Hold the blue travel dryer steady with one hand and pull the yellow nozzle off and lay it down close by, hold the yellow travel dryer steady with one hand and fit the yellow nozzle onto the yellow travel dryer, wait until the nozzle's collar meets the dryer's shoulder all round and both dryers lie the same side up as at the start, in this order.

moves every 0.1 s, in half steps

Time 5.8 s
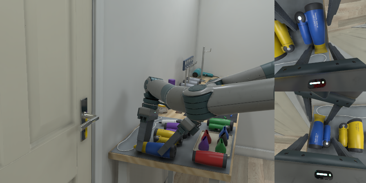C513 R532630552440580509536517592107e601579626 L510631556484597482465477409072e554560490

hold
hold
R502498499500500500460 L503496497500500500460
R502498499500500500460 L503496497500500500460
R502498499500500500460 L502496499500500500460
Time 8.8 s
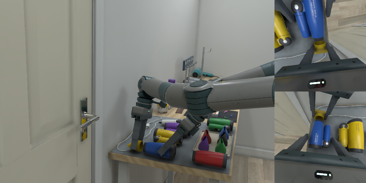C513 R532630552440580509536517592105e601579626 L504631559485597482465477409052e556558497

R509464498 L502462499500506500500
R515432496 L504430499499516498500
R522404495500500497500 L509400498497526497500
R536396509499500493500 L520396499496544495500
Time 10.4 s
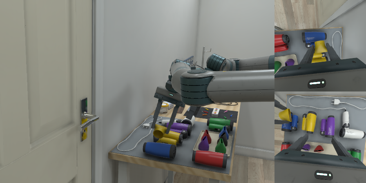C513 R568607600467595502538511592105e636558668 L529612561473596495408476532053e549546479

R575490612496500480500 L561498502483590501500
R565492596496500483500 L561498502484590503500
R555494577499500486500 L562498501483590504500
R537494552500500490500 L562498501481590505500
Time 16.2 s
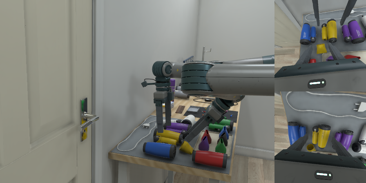C513 R535620585509599493539503592105e600559637 L558620562441579516526500597072e550541486

R503576495 L491574502
R505570496 L491566502
R505556496 L491552502
R505542496 L493540501
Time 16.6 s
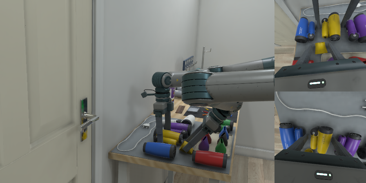C513 R536631584509599493539503592105e601565636 L556630563440579515524500597072e551549488

R503524497 L494524499
R502512499
hold
hold
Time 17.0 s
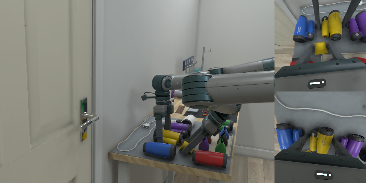C513 R536634584509599493539503592105e602567635 L556633563440579515524500597072e551551487

hold
R502498499500500500460 L502498499500500500460
R502498499500500500460 L502498499500500500460
R503498497500500500460 L502498499500500500460
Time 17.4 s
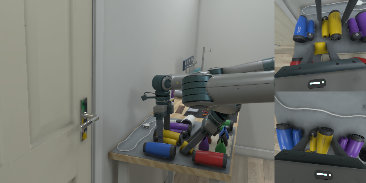C513 R536634585509599493539503592088e602567636 L556633563440579515524500597052e551551487

R503498497500500500490 L502498499501500502490
R503498497500500500490 L502498499501500502490
R503498497500500500490 L503498497500500500490
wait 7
L503498500
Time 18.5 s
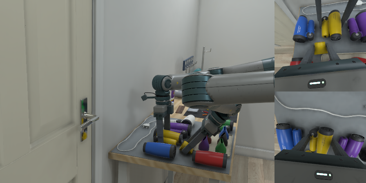C513 R536634585509599493538503592088e602567636 L556633563440579515524500597052e551551487

hold
hold
hold
hold
L503474497
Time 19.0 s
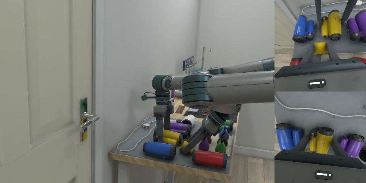C513 R536634585509599493539503592088e602567636 L556633563440579515524500597052e551551488

L503448497
L503414497499500498500
L503398500498502494500
L507404512494504487500
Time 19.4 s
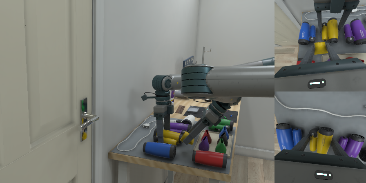C513 R536634585509599493539503592088e602567636 L556620563442580515525500597052e550543487

L511424527491508476500
L516454541488510469500
L520478553487514462500
L524494558486516457500
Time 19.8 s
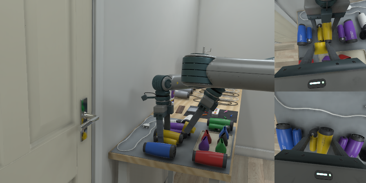C513 R536634584509599493539503592088e602567636 L558613570457590511531502595052e550535488

L525506559487516456500
L521528548491514461500
L517554533494510471500
L511572517498506481500
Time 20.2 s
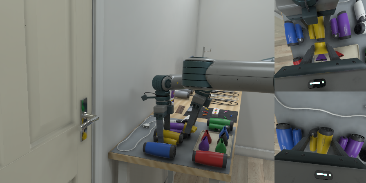C513 R536634584509599493539503592088e602567636 L561618578478597508538501593052e551538492

L507576505
L503568500500502497500
L502554499
L502532499
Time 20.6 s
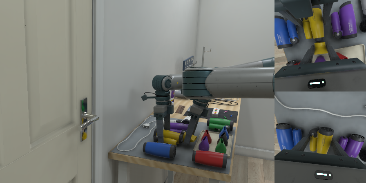C513 R536634584509599493539503592088e602567636 L562629579480598508539500592052e552546493

hold
hold
hold
hold
L494498499500498500500
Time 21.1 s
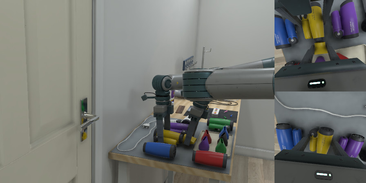C513 R536634584509599493539503592088e602567636 L562630579480598508539500592052e552547493

L489500499499496498500
L486500501
L484498503
L485498504
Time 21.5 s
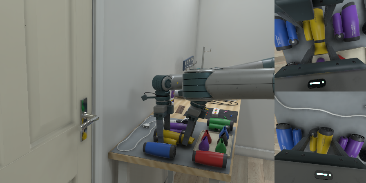C513 R536634584509599493539503592088e602567636 L559631579481598507537500593052e553547493

L485498504
L488498502501500502500
hold
L496498498
L500498497
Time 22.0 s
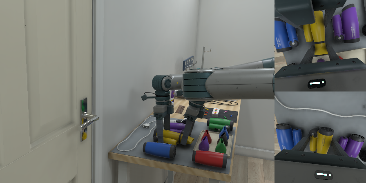C513 R536634585509599493539503592088e602567636 L558631580481598508538500593051e553547493

hold
hold
hold
L505496496500500500516
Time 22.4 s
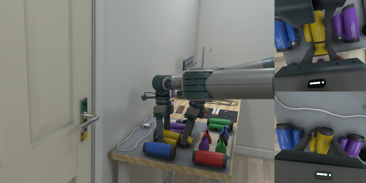C513 R536634585508599493539503592088e602567636 L558631580481598508538500593051e553547493

L506496495
L514492491498500494500
L522490490494500487500
L539486484491500479500
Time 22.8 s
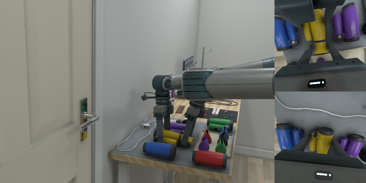C513 R536634585509599493538503592088e602567636 L560630579484598507537500593067e553547493

L552488478490500475500
L556490477491500476500
L551494477492502481500
L536498484494502487500
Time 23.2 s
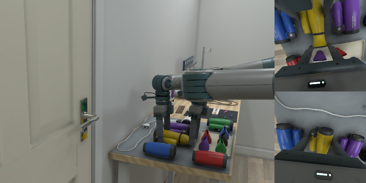C513 R536634585509599493539503592088e602567636 L567629576495600502538500593067e552548493

L521502491497500493465
L509506495
L503508497
L497510500
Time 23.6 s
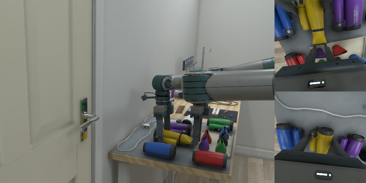C513 R536634585509599493539503592088e602567636 L570630575500600500538500593032e553549493

L493508501
L485506504
L478500508
L476496509
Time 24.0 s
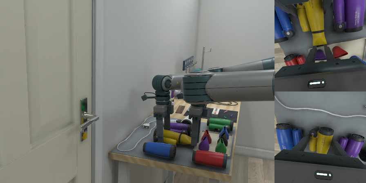C513 R536634585509599493539503592088e602567636 L568631576500600500538500593033e553550494

L475492507501500502500
R505498496 L475488507
L477486506
L478490502
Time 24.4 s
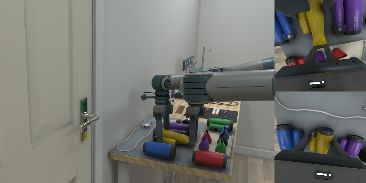C513 R535634585508599493538503592088e602566635 L566630577501600499538500592033e553549494

L480496498
L480502498
L483506501
L485504504
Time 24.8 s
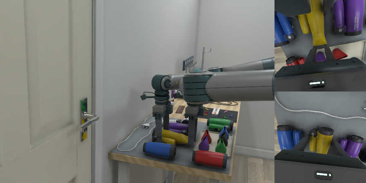C513 R534634585507600493539504592088e602566635 L566631577501600499538500592033e553549494

L488500510
L486496509
L487492506
L486494501
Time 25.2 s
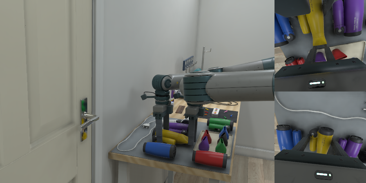C513 R534634585507600493538504592088e602566636 L566631577501600499538500593033e553550495

L487496497
R512498490 L497498493
L507496489
L514492489
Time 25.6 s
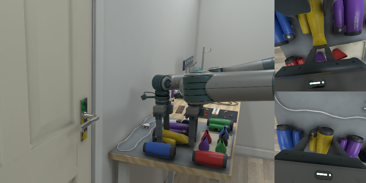C513 R535634585507599493538504592088e602566636 L566631577501600500538500592033e553550494

L515486490500500503539
L512486493
L507488497
L503492497
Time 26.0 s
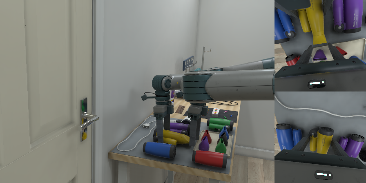C513 R536634585508599493539503592088e602567636 L568629576500600500538501593072e553548494

L499494498501500502500
L479496506504500505500
L457498517503500507500
L442504521505500509500
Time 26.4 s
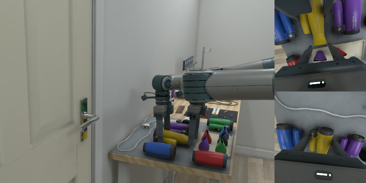C513 R536634585508599493539503592088e602567636 L566629576498600500538500592072e553548494

L445508521505500509500
L462508513503500507500
L479504506
hold
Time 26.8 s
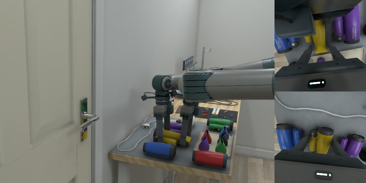C513 R536634585509599493539503592088e602567636 L558630580494600502538500592072e553548495

L499498498501500502477
hold
hold
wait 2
L502498496500500500495
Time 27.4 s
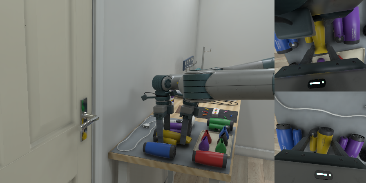C513 R536634584508599493539503592088e602567635 L558630580493600503538500592053e553548495

L503498497
L505498496
L506498495
hold
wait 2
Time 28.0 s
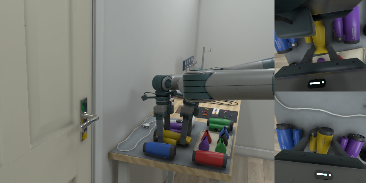C513 R536634584508599493539503592088e602567636 L558630580493600503538500592053e553548495

R502498499500498500518 L505498496500500500522
hold
hold
hold
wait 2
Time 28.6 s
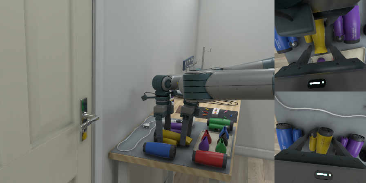C513 R536634584509599493538504592106e602567636 L558630580493600503538500592075e553548495

R502494499 L503496497
R502478499 L503480497
R500458500 L503458497
R499434498 L503432497
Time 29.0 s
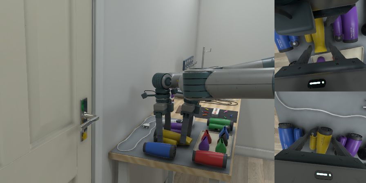C513 R536630585509599493538504592106e602565636 L558627580493600503538500592075e553547494

R500414500 L505412496
R507398499 L510398490
R517390499 L517392483
R527394499 L524394475
